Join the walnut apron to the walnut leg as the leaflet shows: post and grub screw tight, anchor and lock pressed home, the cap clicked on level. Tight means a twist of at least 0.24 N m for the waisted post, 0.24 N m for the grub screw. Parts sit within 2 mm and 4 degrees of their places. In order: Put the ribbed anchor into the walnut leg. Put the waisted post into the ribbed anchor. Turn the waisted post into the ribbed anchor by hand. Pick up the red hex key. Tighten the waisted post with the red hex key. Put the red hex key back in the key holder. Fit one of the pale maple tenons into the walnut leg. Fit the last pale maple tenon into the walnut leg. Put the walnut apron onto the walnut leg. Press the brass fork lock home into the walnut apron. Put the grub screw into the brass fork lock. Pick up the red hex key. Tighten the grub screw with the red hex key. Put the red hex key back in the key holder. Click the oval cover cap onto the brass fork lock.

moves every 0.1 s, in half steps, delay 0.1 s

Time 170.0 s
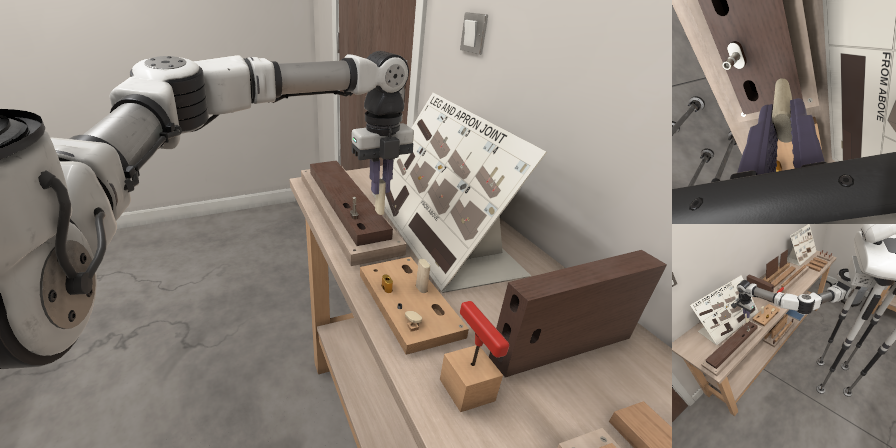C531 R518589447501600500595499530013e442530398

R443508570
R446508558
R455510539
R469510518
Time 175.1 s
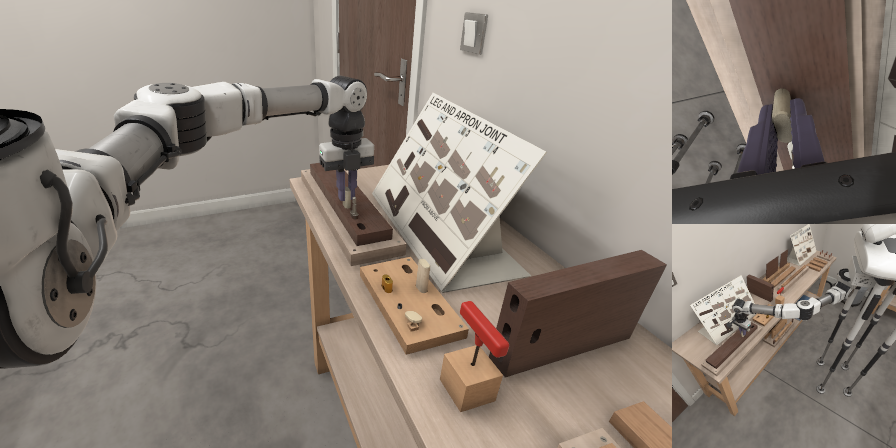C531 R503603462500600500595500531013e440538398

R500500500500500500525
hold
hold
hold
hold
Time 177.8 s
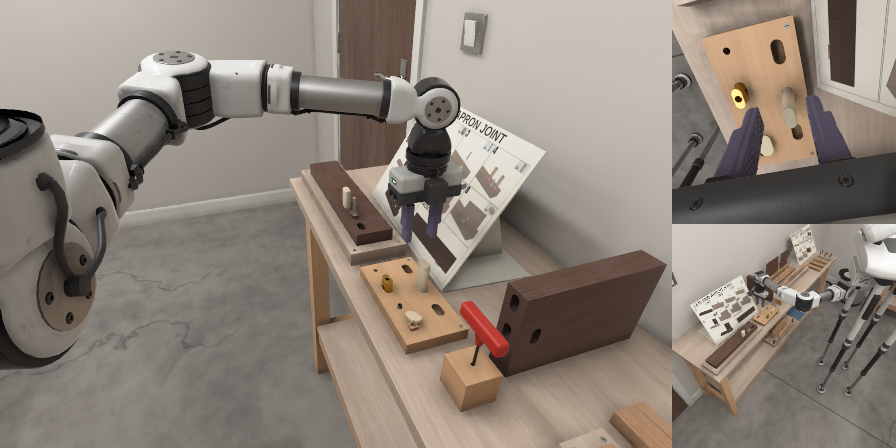C531 R535595401500600500595500531038e447528397

R505508482
hold
hold
hold
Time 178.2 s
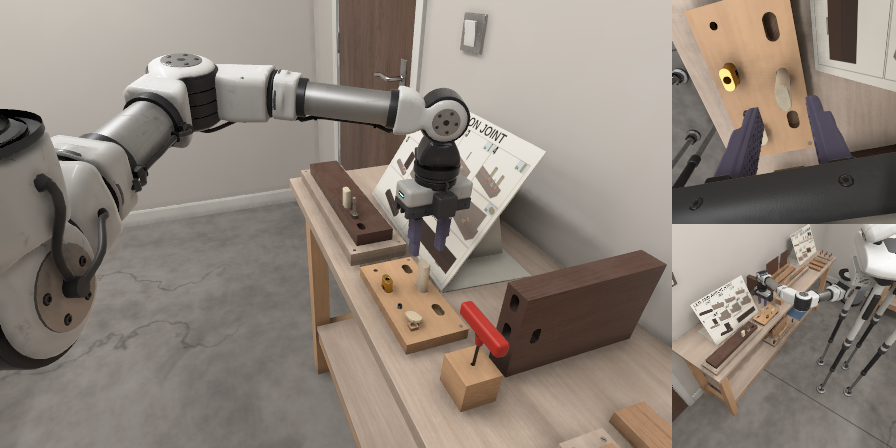C531 R536596398500600500595500531038e447529397

R500506500
R500516500
R500530500
R500538500501502498500
R500540500
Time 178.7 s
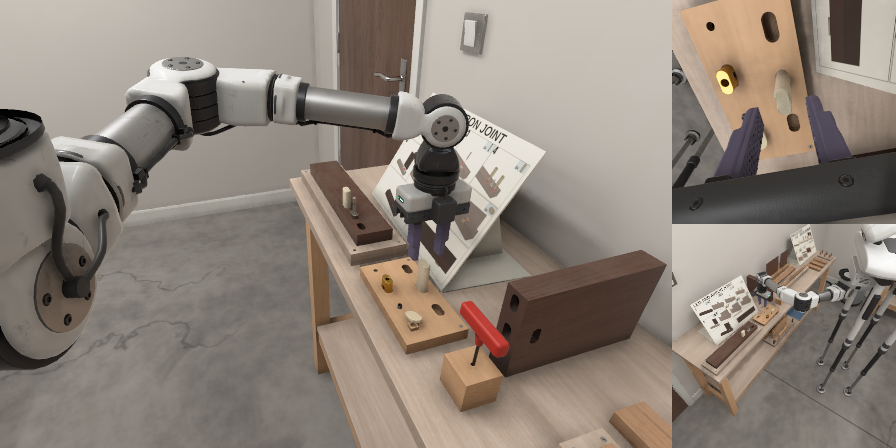C531 R536599398500600500595500531038e447530397

R498538499
R500532500
R500522500
R500512500
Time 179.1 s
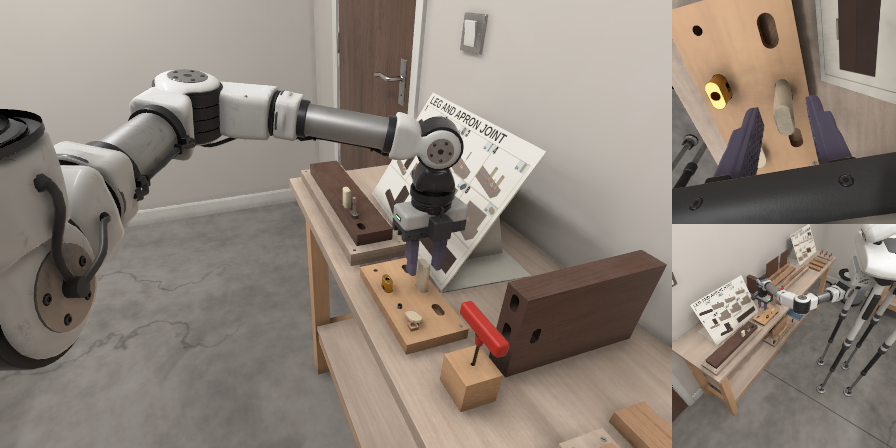C531 R536608398501600500595499530038e448535398

hold
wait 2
R500500500500500500462
hold
hold
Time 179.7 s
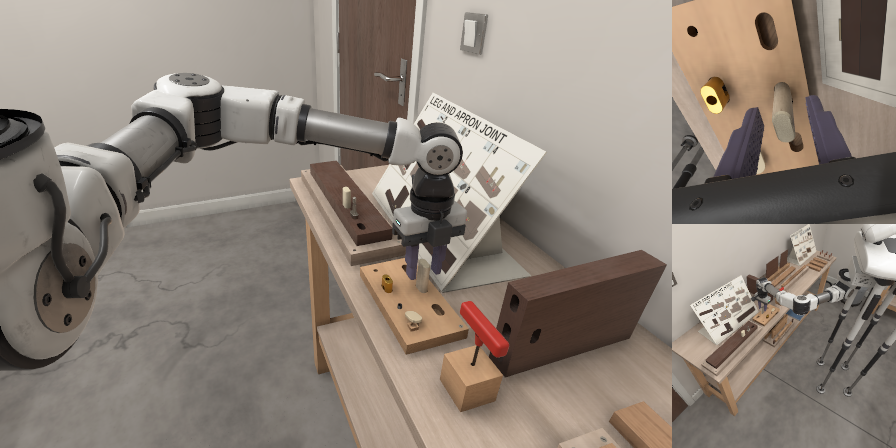C531 R536609398501600500595499530037e447535398

hold
hold
hold
hold
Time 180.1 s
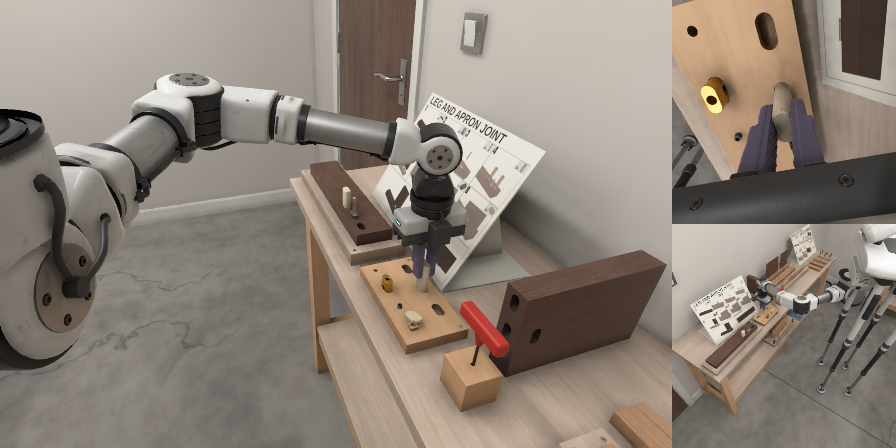C531 R536609398501600500595499530013e447535398

hold
R500488500
R500472500
R499448502
R499430504
R493424512
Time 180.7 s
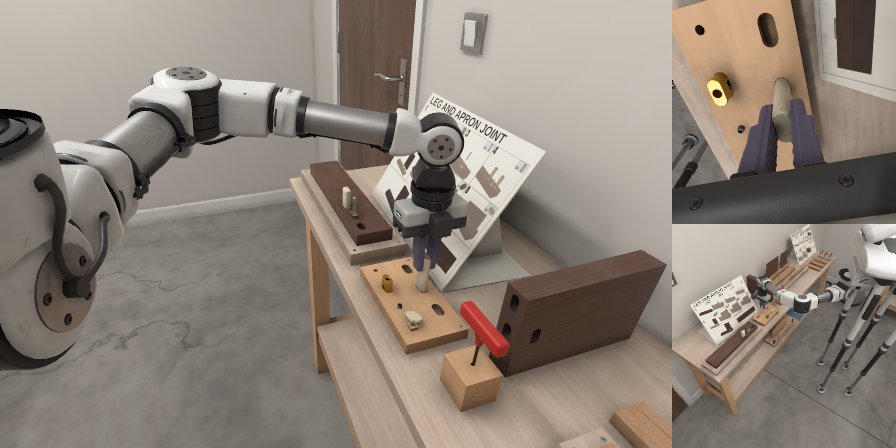C531 R536603398501600500595499530013e447532397

R486434525
R471456549
R456480571
R446496586
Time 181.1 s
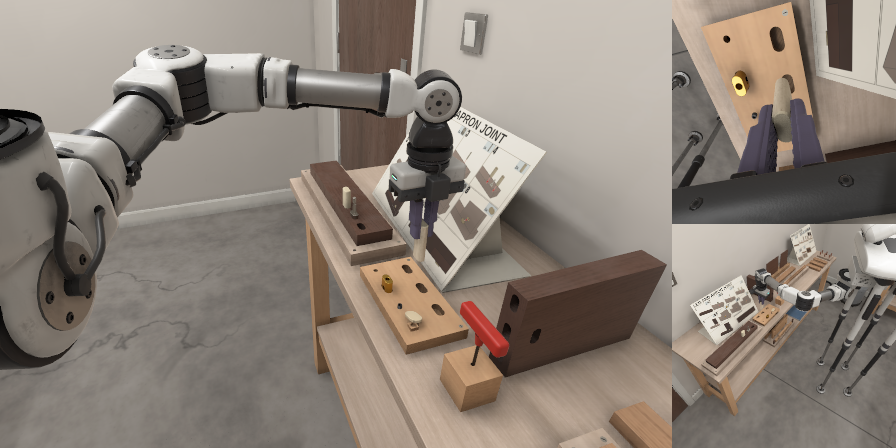C531 R532589406501600500595499530013e441526397

R443502592
R443504594
R443506592
R447510583
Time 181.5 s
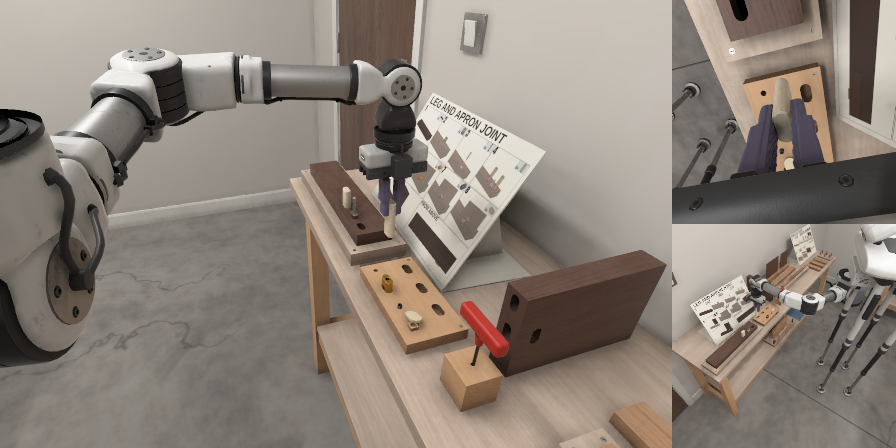C531 R520589424501600500595499530013e433527397

R456514571
R468514550
R482510531
R492504516
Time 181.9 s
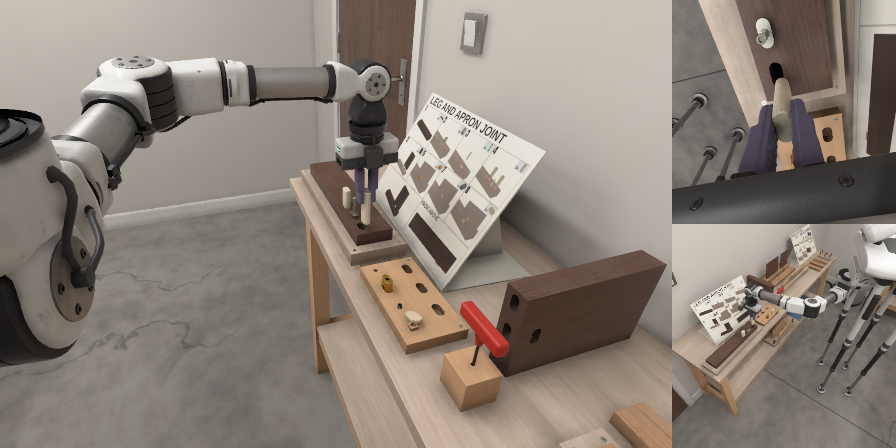C531 R511592437501600500595499530013e431530397

hold
R500500500
hold
hold
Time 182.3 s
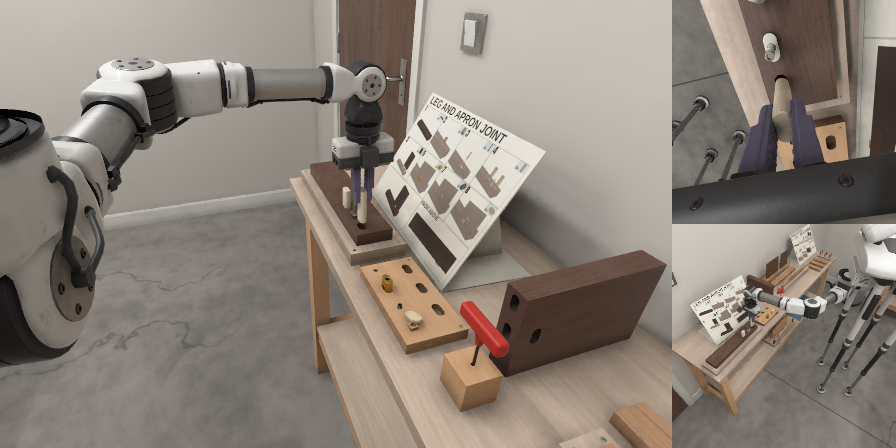C531 R511592439501600500595499530013e431530397

R500502500499500502500
R501504498
R499508497
R499510497500498500500
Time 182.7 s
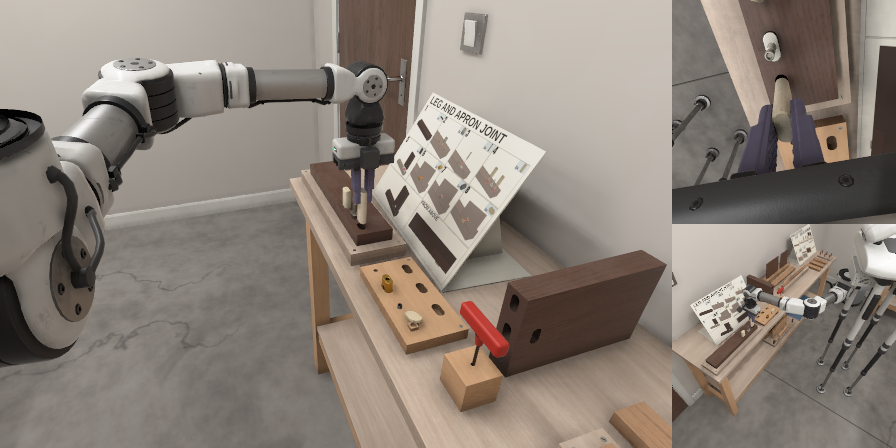C531 R511593438500600500595500530013e431530397

R499512497
R501512498
R500512500
R500510500
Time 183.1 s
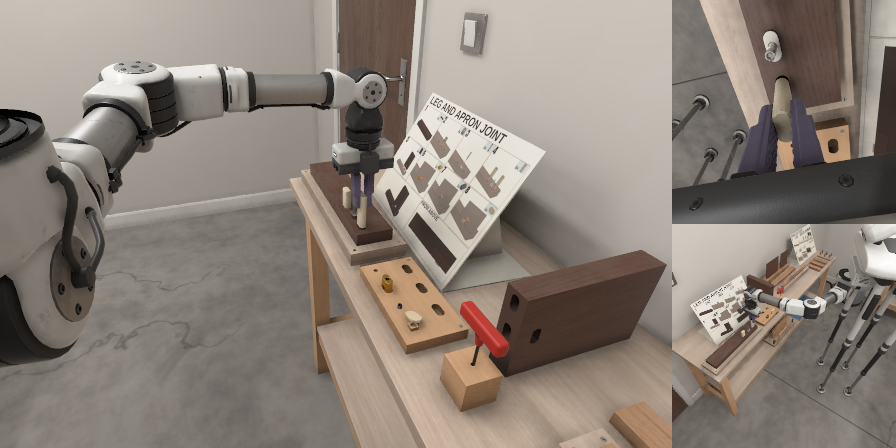C531 R511595438500600500595500531013e431531397

R500510500
R500512500
R500514500
R500512500
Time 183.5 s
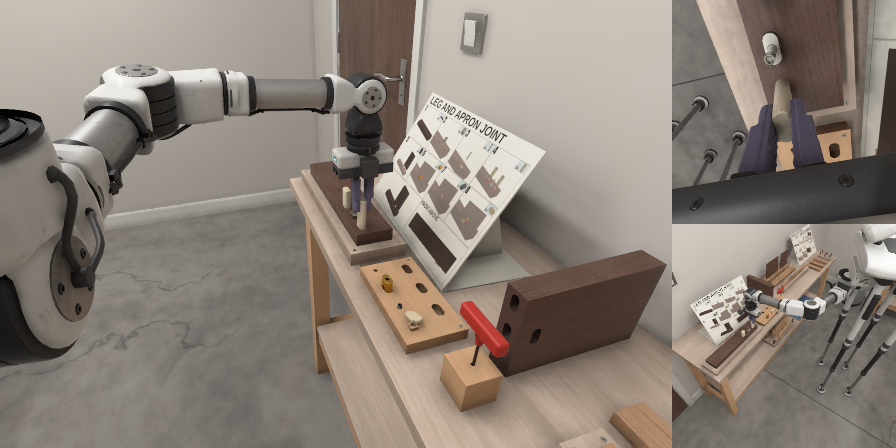C531 R510598438500600500595500531013e431532397

R501510498
R501510498
R501512498
R500512500
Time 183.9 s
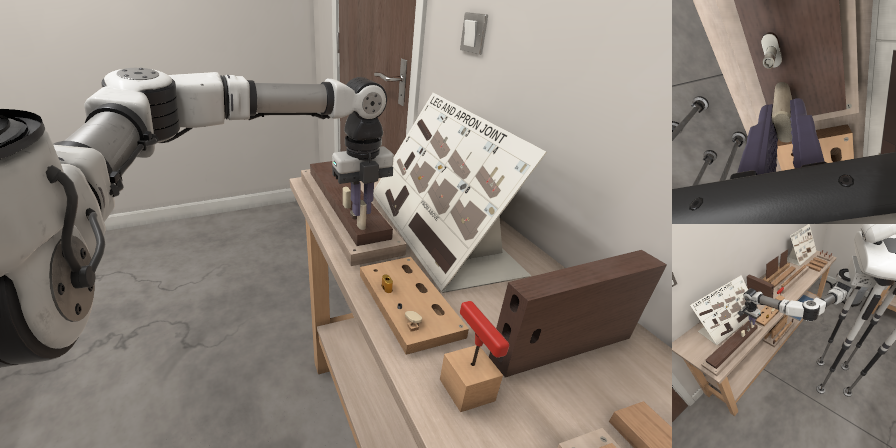C531 R510600438500600500595500531013e431533398

R501512498
R501512498
R501512498
R501510498
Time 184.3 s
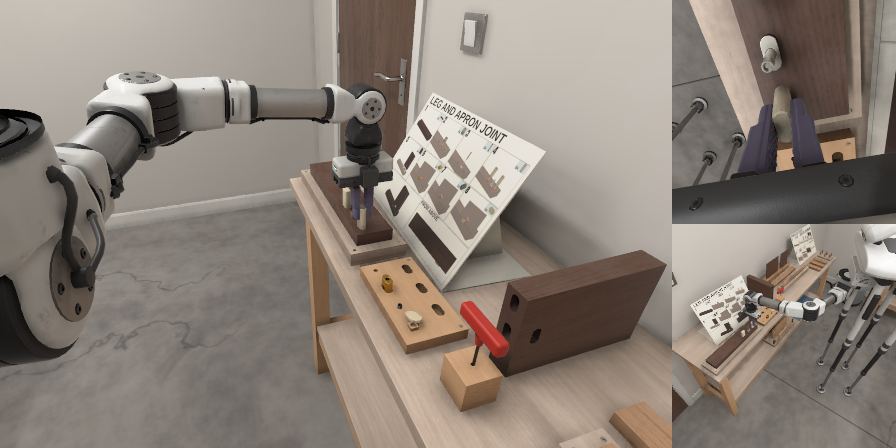C531 R510603438500600500595500531013e431534398

R501508498
R501506498
hold
R500500500500500500500
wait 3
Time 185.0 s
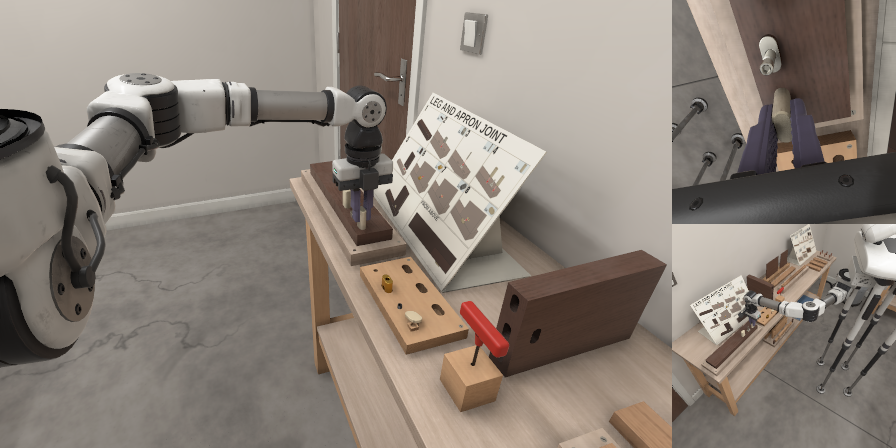C531 R510603438500600500595500531013e431535398

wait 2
R501500498500500500540
R501500498498500499540
R501500498498500499540
R500500500500500500540
R500500500500500500540
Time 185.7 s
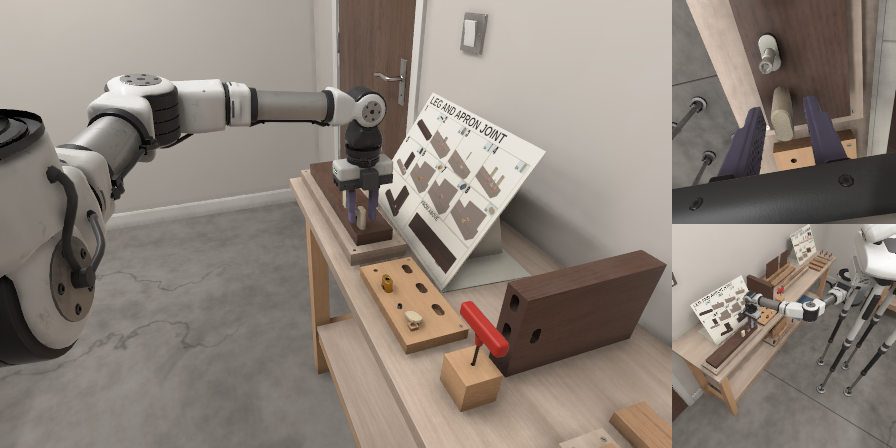C531 R511603438500600500595500531048e431535398

R499500502500500500528
hold
R500500500
hold
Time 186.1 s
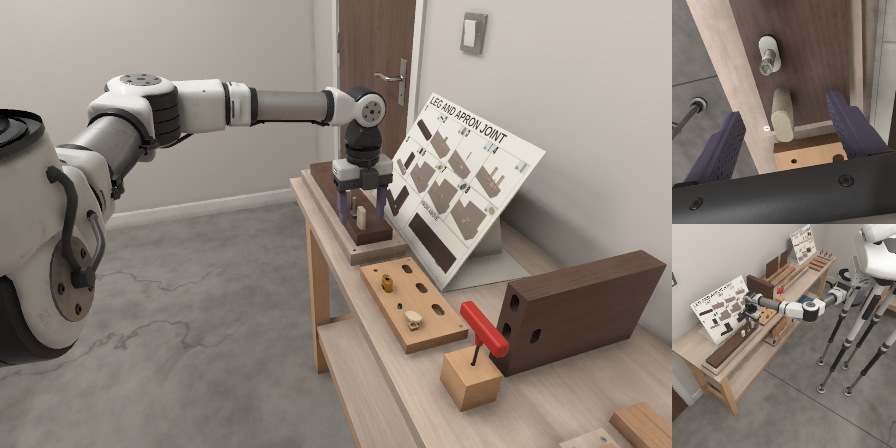C531 R510603438500600500595500531076e431535398

hold
hold
R500492500
R500480500
R500456500
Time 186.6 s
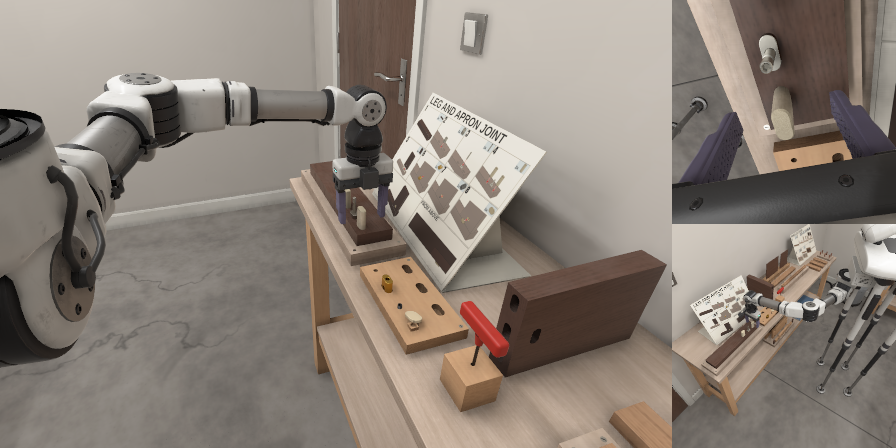C531 R511602438500600500595500531076e431535398

R500432500
R505412493500496500500
R513404482500492500500
R530412460499482502500
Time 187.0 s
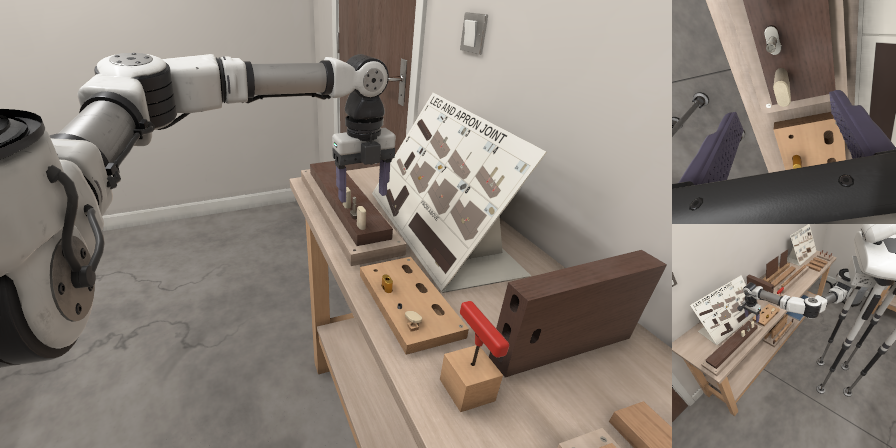C531 R511587437500600500595500532076e431528397

R544432440499472502500
R558456421500464500500
R563476415500460500500
R567488410500458500500
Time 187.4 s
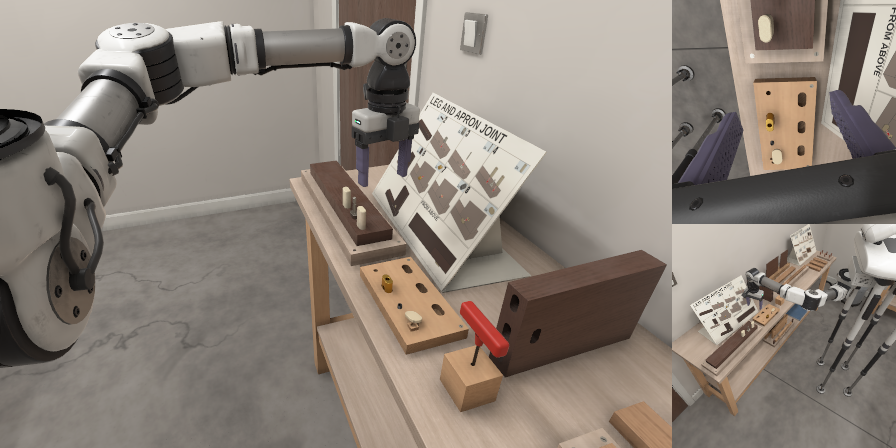C531 R523574421500600500584500555076e437518395

R565492409500458500500
R565492407498458499500
R565492407498458499500
R567492408500458500500
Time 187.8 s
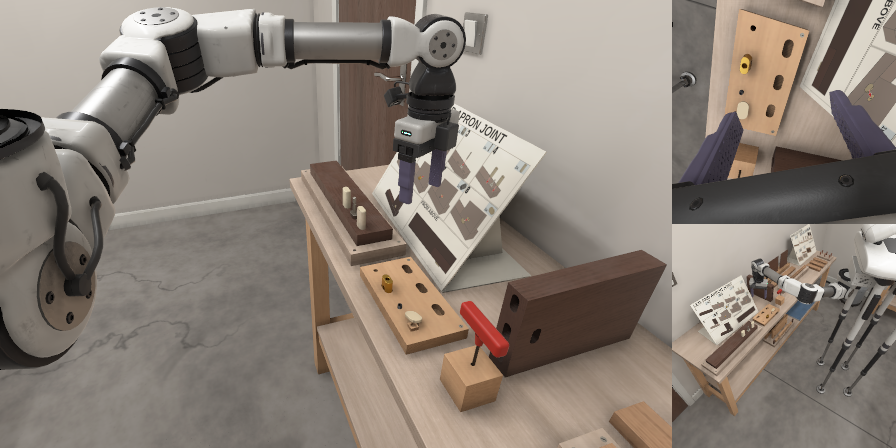C531 R535573405500600500566500575076e445515394

R567492408500458500500
R565492409500458500500
R565492409500456500500
R565492407500456500500e571508482
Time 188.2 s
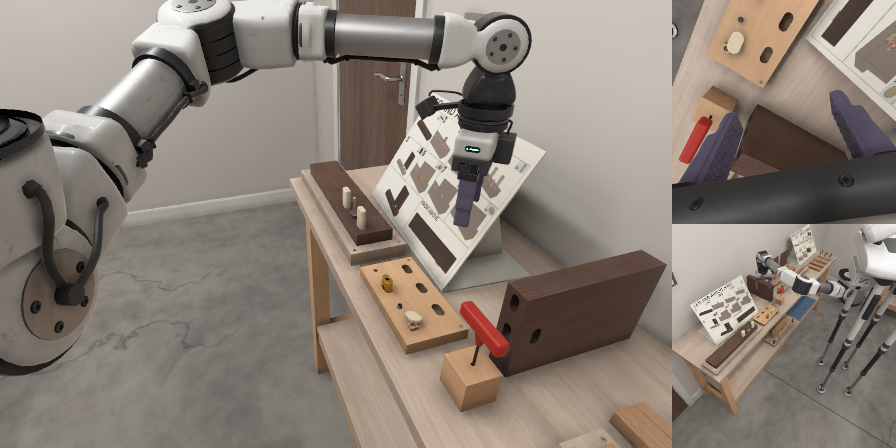C531 R551571383499600500537500593076e462510390

R567492408499458497500e572512480
R567492410499458497500
R565490409500458500500
R565492407500458500500
